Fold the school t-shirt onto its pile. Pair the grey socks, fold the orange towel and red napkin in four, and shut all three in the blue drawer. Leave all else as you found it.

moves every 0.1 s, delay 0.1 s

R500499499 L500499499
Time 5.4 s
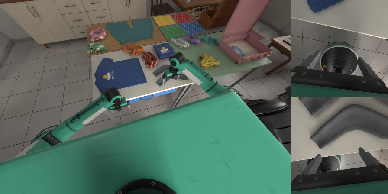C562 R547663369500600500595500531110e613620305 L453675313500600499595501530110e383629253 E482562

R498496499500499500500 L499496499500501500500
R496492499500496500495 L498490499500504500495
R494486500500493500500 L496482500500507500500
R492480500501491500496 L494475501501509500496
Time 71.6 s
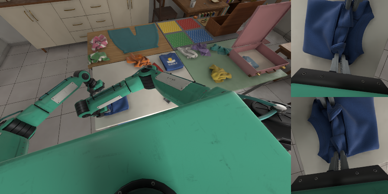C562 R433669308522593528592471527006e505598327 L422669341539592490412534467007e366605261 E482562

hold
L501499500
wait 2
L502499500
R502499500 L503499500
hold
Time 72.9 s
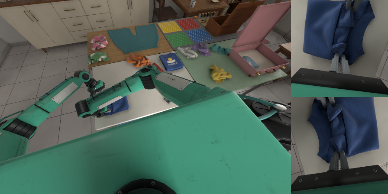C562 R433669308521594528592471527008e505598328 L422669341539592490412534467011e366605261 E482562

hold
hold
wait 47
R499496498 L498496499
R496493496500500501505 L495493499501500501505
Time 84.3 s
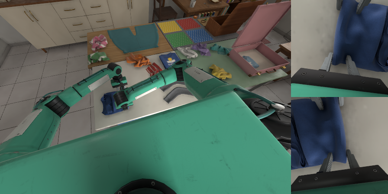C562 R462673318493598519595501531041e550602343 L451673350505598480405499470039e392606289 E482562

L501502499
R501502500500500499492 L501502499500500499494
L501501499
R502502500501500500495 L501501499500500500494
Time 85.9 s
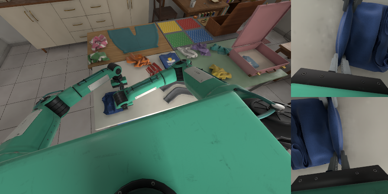C562 R462673318493598519595501531010e550602343 L451673351506598480405499469008e392606289 E482562

hold
hold
R501503499500500500500
hold
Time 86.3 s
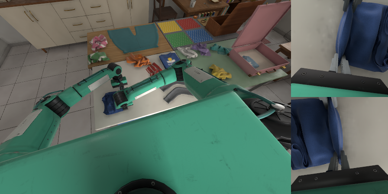C562 R462673318493598520595501531009e550602343 L451673351506598480405499469008e392606289 E482562

R501502499
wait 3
R500498499 L500497499
R500493498 L499492499
R499486498 L498485499
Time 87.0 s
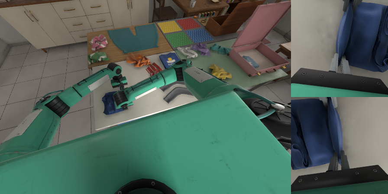C562 R462672318493598520595500531009e550601343 L451672350506598480405499469008e392605288 E482562

R498479498500500499500 L498479498
R498473498 L498474498500500499500
R498468497e495485507 L497470499
R497467498e495484507 L496467500500499500500
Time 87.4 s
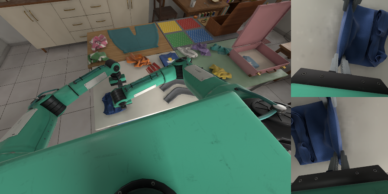C562 R461664318494598519595500531009e549598344 L450664350506598480405500469008e389603288 E482562

R497467499e495484506 L495467500
R497468500500499500500e495484506 L495468499500499500500
R496468500e495484506 L494468499500498500500
R496468500500498500500e495484506 L493468499
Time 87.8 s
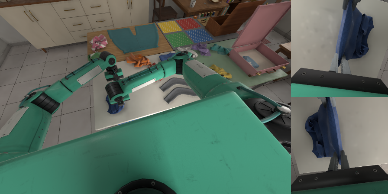C562 R460650317494598519595500532009e547591347 L448650350507598480405500468008e385597289 E482562

R496468500500497500500 L493467500500498500500
R496469501500497500500 L494468500500497500500
R496468502500497500500 L494468501500497500500e492477505
R497468503500496500500 L493469501499496500500e491471506
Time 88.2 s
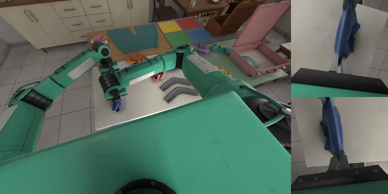C562 R457634318493598519593500536009e544582350 L445634350508598481407500464008e381588290 E482562

R498469505500495499500 L494468503500495500500e491470505
R501470508501493498500 L495469504501493498500e491473503
R504470511502491498500 L496471505502491497500e492479501
R506473513502490497500 L497474506503489496500e494489499
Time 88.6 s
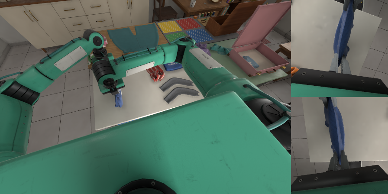C562 R457621322493598519590498544008e544573352 L442621352511598483410502456008e376577291 E482562

R508477515502489497500 L497476507503488496500
R509480516503488497500 L497479508503488496500
R509482516503488496500 L498482508502488496500
R510484516503488496500 L498484507502488496500
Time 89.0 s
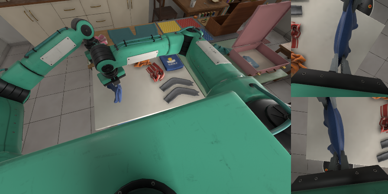C562 R460611329494597522580492559008e549565354 L440611356519598490420510441008e373575289 E482562

R510485517503488497500 L497485508503488496500
R509487517502488497500 L498488508503488496500
R509489519502488497500 L498489508502488497500
R509492520503487497500 L498492509501488499500
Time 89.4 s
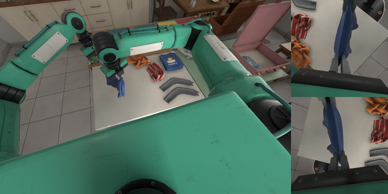C562 R464605337494597524568486572008e555560355 L439605360526596497433516428008e372574288 E482562

R509493521503487497500 L498493510501487500500
R509494521503488497500 L499495510502487501500
R509496521503488498500 L499495511502488501500
R508496523504487498500e517492500 L499496511502488501500
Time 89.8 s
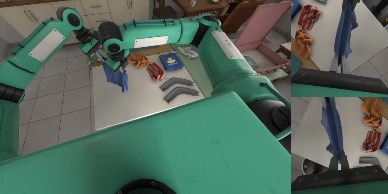C562 R467603346494596527552480583008e562557355 L438603364526596504448518417008e372573289 E482562

R508496524504487498500 L500496512503488501500e503495504
R508496525504488498500 L500496513504488501500
R508495525504488499500 L501495513504487501500
R508497525504488499500 L502498513504487501500
